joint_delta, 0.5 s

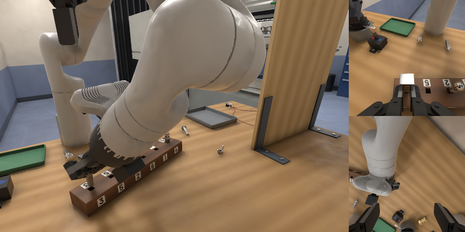R joints 45 21 -2 80 1 79 133, 376 3 313, 0 0 -100, 0 -100 0, 85. L joints 22 57 -17 81 -1 90 -20, 319 107 90, -71 23 -66, 30 95 0, 9. Camera 574 -149 303, -33 88 -34, 94 34 -3

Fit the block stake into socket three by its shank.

L501510503500499491498491
